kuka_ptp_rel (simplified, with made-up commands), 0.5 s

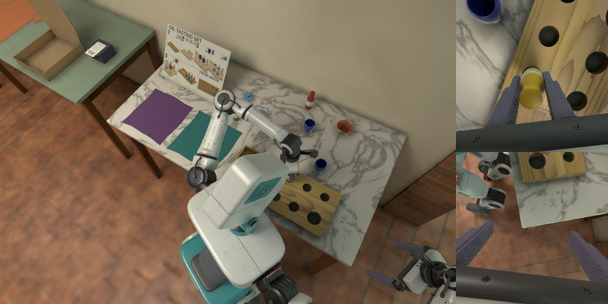R joints 139 69 -115 88 -49 104 -70, 399 -350 220, -4 42 -91, 100 9 0, 128. L joints 118 36 -103 115 -73 78 40, 406 103 89, 11 -8 -99, -59 -81 0, 37. Torso joints 224. Base. Camera -59 -219 1246, 22 43 -87, 83 -55 -6

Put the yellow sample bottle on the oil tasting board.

L: PTP_REL {A1 -2.36, A2 0.01, A3 -1.63, A4 1.29, A5 -3.24, A6 -2.29, A7 1.20}
L: GRIP(27.2)
